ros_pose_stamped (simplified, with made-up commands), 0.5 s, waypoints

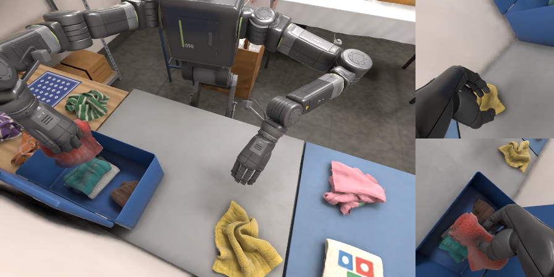R 602 -223 1078, -6 -47 -88, 10 88 -47, 8, tips 16 38 124, 21 62 126, 4 60 125, -12 57 122, -28 57 109. L 519 258 942, 19 -9 -98, -89 41 -21, 30, tips 15 -24 124, 21 -69 125, 4 -70 125, -12 -70 122, -28 -71 110. Base. Camera 786 221 1514, -53 -14 -84, -25 97 0
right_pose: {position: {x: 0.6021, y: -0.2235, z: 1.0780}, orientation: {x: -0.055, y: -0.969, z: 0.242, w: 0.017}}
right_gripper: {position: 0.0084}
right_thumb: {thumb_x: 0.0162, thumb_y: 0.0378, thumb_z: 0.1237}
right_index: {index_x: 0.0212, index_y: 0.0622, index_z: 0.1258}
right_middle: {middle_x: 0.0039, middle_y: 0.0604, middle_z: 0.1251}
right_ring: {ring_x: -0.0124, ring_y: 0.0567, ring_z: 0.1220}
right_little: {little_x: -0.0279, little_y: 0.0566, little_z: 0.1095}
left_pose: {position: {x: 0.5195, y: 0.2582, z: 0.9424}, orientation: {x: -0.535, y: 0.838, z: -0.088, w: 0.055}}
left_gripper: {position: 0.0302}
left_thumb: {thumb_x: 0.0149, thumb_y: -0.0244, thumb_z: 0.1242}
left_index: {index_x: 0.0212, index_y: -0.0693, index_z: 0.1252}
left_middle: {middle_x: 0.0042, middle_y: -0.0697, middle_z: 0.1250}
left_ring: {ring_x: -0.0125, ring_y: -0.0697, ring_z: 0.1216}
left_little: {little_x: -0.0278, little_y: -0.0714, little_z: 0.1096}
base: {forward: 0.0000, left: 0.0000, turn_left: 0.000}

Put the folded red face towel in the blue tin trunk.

right_pose: {position: {x: 0.6082, y: -0.3367, z: 1.0290}, orientation: {x: -0.056, y: -0.964, z: 0.261, w: 0.016}}
right_gripper: {position: 0.0000}
right_thumb: {thumb_x: 0.0182, thumb_y: 0.0609, thumb_z: 0.1138}
right_index: {index_x: 0.0199, index_y: 0.0472, index_z: 0.1202}
right_middle: {middle_x: 0.0044, middle_y: 0.0538, middle_z: 0.1224}
right_ring: {ring_x: -0.0121, ring_y: 0.0549, ring_z: 0.1220}
right_little: {little_x: -0.0278, little_y: 0.0571, little_z: 0.1095}
left_pose: {position: {x: 0.5193, y: 0.2579, z: 0.9425}, orientation: {x: -0.535, y: 0.838, z: -0.088, w: 0.055}}
left_gripper: {position: 0.0304}
left_thumb: {thumb_x: 0.0149, thumb_y: -0.0245, thumb_z: 0.1242}
left_index: {index_x: 0.0212, index_y: -0.0692, index_z: 0.1251}
left_middle: {middle_x: 0.0042, middle_y: -0.0702, middle_z: 0.1251}
left_ring: {ring_x: -0.0124, ring_y: -0.0699, ring_z: 0.1216}
left_little: {little_x: -0.0278, little_y: -0.0715, little_z: 0.1096}
base: {forward: 0.0001, left: 0.0000, turn_left: 0.000}
